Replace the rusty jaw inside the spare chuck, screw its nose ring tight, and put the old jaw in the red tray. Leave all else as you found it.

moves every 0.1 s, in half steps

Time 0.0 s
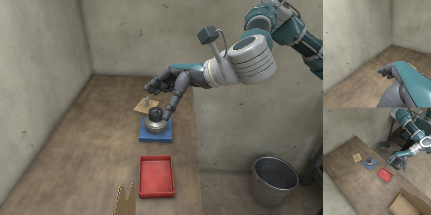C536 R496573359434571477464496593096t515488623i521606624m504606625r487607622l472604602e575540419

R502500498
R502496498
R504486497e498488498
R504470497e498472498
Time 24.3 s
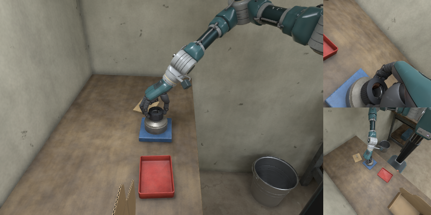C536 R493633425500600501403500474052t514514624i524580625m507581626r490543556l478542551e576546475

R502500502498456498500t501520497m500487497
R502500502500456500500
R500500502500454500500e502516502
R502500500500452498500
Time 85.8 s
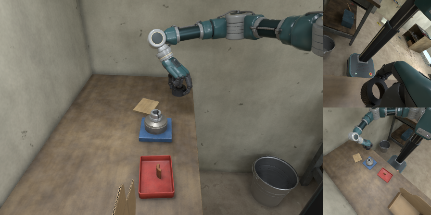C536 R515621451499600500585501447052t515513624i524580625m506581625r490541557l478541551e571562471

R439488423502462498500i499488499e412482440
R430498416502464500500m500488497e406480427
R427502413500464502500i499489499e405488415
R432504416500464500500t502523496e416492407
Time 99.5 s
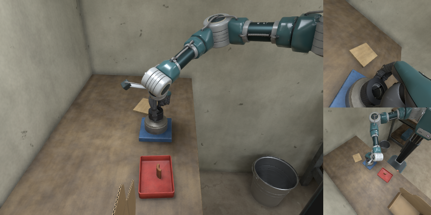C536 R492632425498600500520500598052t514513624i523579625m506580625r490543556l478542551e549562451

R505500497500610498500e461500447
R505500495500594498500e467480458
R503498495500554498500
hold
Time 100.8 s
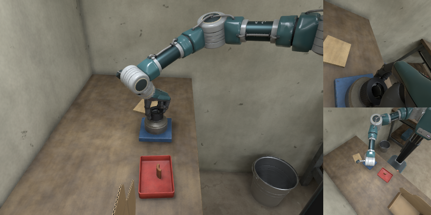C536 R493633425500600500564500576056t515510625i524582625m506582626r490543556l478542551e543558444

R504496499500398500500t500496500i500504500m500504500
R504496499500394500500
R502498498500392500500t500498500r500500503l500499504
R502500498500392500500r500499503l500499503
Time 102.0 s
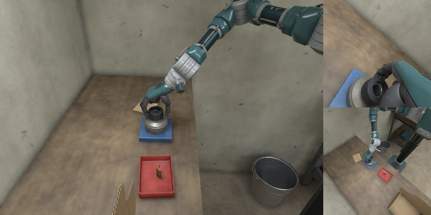C536 R493633425500600501400500499063t515508625i524586625m506586626r490541564l478539558e573546474

R500498498498430500500
R500496498498442500500r500499501
R500498500498454500500
R500496500500462502500
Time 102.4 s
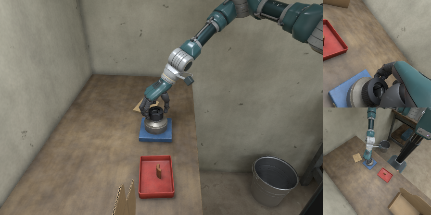C536 R493633425500600500410500457063t515508625i524586625m506586626r490540566l479539559e573539473

R500498500500464502500e500516502
R504500497500462500500
R504500497500456500500e515560513
R504498497500444500500
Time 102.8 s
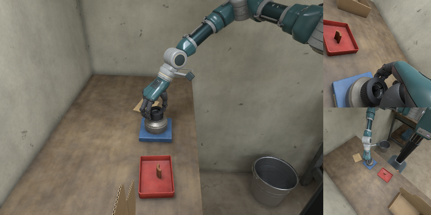C536 R493633425500600501425500434063t515508625i524586625m506586626r490540566l479539559e574544474

R504498497500434500500
R501496496498426500500e490572490
R501498496500412500500
R504502499500398500500
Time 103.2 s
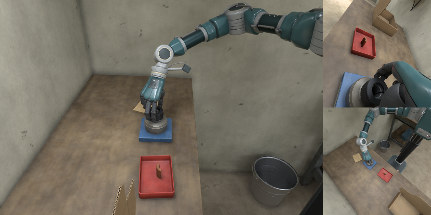C536 R493633425500600501468501405063t515508625i524586625m506586626r490540566l479539559e571557472

R499494496498390502500
R501496496500390500500e416516429
R501496496502390500500
R501496496502390500500e419500414
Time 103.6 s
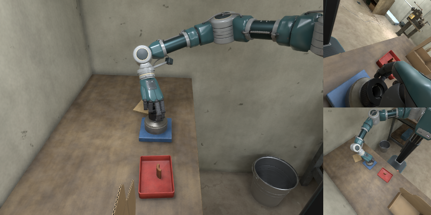C536 R493633425499600499544500410063t515508625i524586625m506586626r490540566l479539559e556561459

R502498498502390500500e425492413
R500496500502392502500
R500496500504392501500
R502496500504404501500e463488448
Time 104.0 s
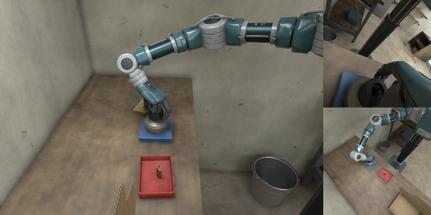C536 R493633425499600498594500467063t515508625i524586625m506586626r490540566l479539559e544560444

R502496500504442499500
R500496500504478501500
hold
hold
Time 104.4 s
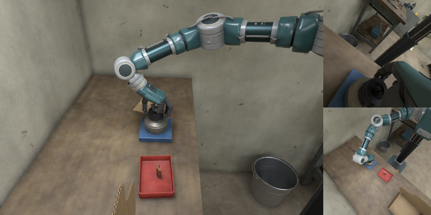C536 R493633425500600500600500492063t515508625i524586625m506586626r490540566l479539559e542558441

Rt500503500i500496500m500496500
R502498498500502500500t500504500i500495500m500495500
Rt500504500m500495500
R504498499500502500500t500504500i500495500m500495500
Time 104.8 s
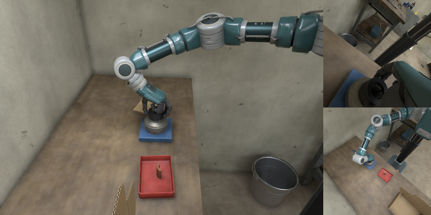C536 R493633425500600500600500491056t515511625i524582625m506582626r490540566l479539559e542559441

Rt500504500i500499500m500499500
R502498498500502500500t501506500i500497500m500497499
Rt502520497i499491499m500491498r500500498l500500498
R502498498500510500500t503532493i498484498m500484496r500500497
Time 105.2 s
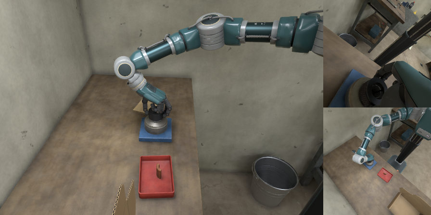C536 R493633425500600500600500490053t515513625i524581626m506580625r490540566l479539559e542559441

R504498497500542502500t503534492i498483497m500483495l501500497
R504498497500578502500i498481497m500482495r500500497
R504498499500600500500t502530493i498483497m500483496r500500497l501500498e532510547
R504498499500606500500t502527495i498485498m500485497l500500498
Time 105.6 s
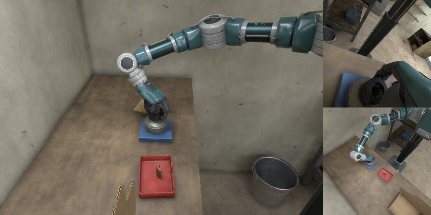C536 R493633425499600500584501446051t515514625i524580625m506579625r490540562l479540556e546560447

R504498499500608500500t502524495i498487498m500487497r500500497l500500498
R504498497500610500500t502520497i499489499m500489498l500500498e569496576
R504500497500610500500t502518497i499490499m500490498r500501497l500501498
R504498499500610502500t502516498i499491499m500491498l500501498
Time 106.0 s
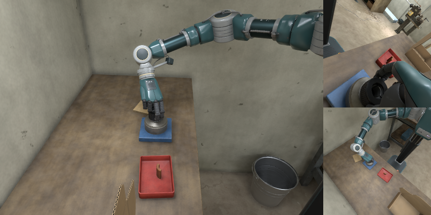C536 R493633425500600501522501402051t514513624i524579625m506579625r491540559l479540554e559559463

R504500499500608502500l500501498e578482562
R504500499500606502500t502516498r499501498
R504498499500592502500t503518498l500501499
R504500499500576502500t503519497i499490499m500490498l500501499e533468522
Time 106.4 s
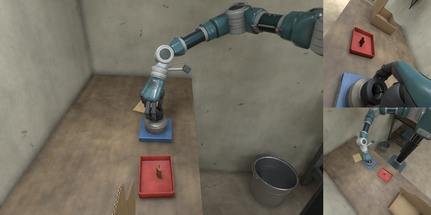C536 R493633425500600500451500413052t514513624i524580625m506580625r490541557l479541552e574555474

R504500499500568502500t503520497m500489498r500502499
R504500499502562502500i498489499
R506500499502556500500
R505500497502552500500
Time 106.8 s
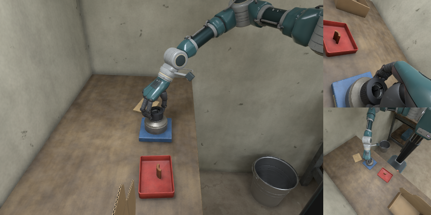C536 R493633425500600500418500443052t515513624i524580626m506580625r490543556l478542551e577548476

R505500497500552500500
R505500497502556500500
R505502497502562500500
R504500497502568500500e495530497
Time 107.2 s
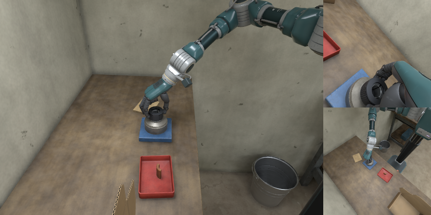C536 R493633425500600500402500479052t515513624i524580626m506580626r490543556l478542551e577549476

R504500497502578500500
R504500497502592500500
R504500497502604500500
R504500497504608499500e427516452
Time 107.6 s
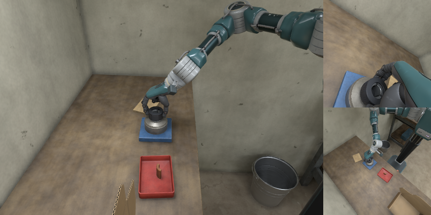C536 R493633425499600499409500542052t515513624i524580626m506580626r490543556l478542551e571555472

R504500497504608497500
R504500497502610498500
R504500497502610498500e434526438
R504500497502610498500
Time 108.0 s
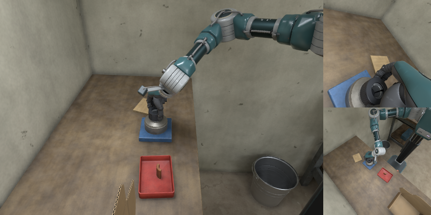C536 R493633425499600499465500594052t515513624i524580626m506579625r490543556l478542551e556560460

R504498497502608498500
R504498497502608498500e457528441
R504500497502608498500e462520444
R504500497500608500500e461498449
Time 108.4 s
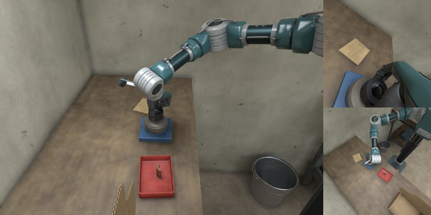C536 R493633425500600500541500591051t515513624i524580626m506579625r490543556l478542551e547565448

R504498497500588500500e470480463
R502498498500548500500
hold
R504498497500502500500
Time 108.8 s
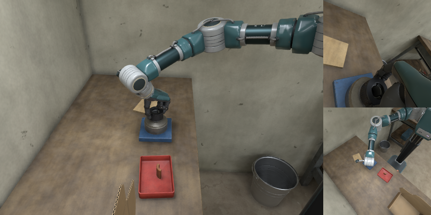C536 R493633425500600500574500567052t515513624i524580626m506579626r490543556l478542551e544562443

hold
Rt500520497m501490498
Rt500511499i499494499m500495499
Rt500501500i500499500m500499500e497492496
R502498498500498500500t500499500i500501500m500501500
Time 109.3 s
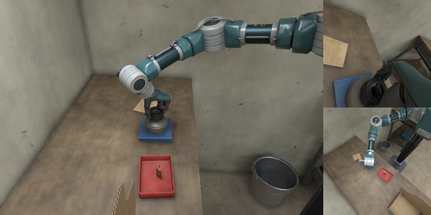C536 R493633425500600500574500567054t516511625i524580626m506579626r490543556l478542551e544562443

R502498498t500499500i500502500m500502500e495486495
R502498498500478502500t500499500i500502500m500502500e496484501
R502498498500440502500t500498500i500503500m500503500
R502498500500408500500t500496500i500504500m500505500r500499502l500499501
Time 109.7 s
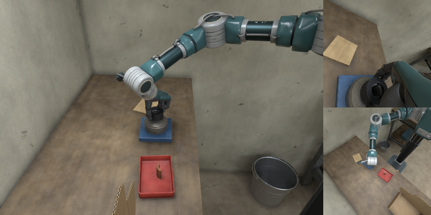C536 R493633425499600500552500585058t516510625i524583626m506583626r490543556l478542551e544558445

R504498499500396500500t499498500r500498506l501498505e522472538
R504500499500394500500m500502500r500499505l500499504
R502500500500392500500r500499503l500499503
R502498498500392500500r500500502l501498503
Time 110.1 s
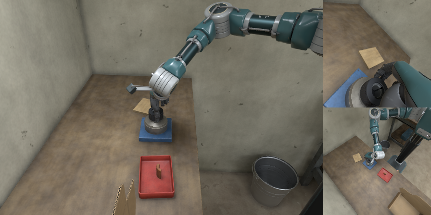C536 R493633425500600500477500597063t515508625i524586626m506586626r490541561l478540555e550553454

R504498497500392500500m501500500r500500502l501498503
R502498498500392500500r500500502
R502500500498392500500i500499500r500500502e572482561
R502498500498392500500r500500502l500501501
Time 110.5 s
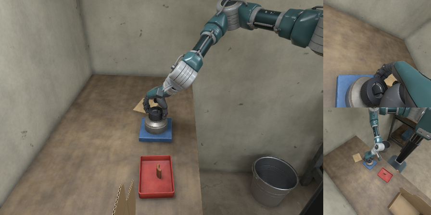C536 R493633425500600500415500553063t515508625i524585626m507586626r490541564l479538558e563549467

R502498498498392500500r500500502e569484547
R502498498498400502500l500501501
R500498500498414502500r500499501l500500501
R500500500498426500500r500499501
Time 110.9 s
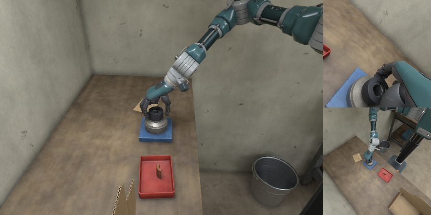C536 R493633425500600501401500487062t515508625i524585626m507586626r490541565l479539559e574546474

R500498500498434500500
R500496498498446500500e488460490
R500496500498456500500
R498496500500460502500e495498497
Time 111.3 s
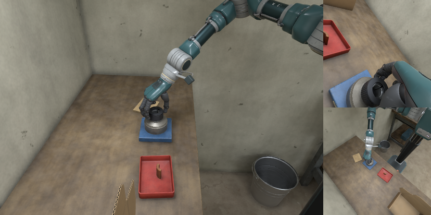C536 R493633425500600500412500452062t515508625i524585626m507586626r490540566l478539559e573540473

R500498500500460502500
R504500499500458500500e513552512
R503498495500448500500
R505500497500438500500e502568500
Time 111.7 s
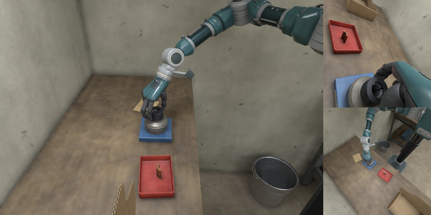C536 R493633425500600501433500426062t515508625i524585626m507586626r490540566l478539559e575547475

R503498495500430500500e494570493
R504498497500418500500
R501498496500402500500
R499498496498394500500
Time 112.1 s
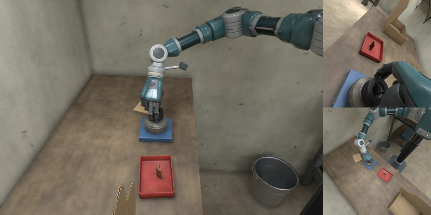C536 R493633425500600500489500401062t515508625i524585626m507586626r490540566l478539559e569559470

R499498496500390500500
R502498498500390500500
R502498498502390500500e415504415
R502498498502392500500
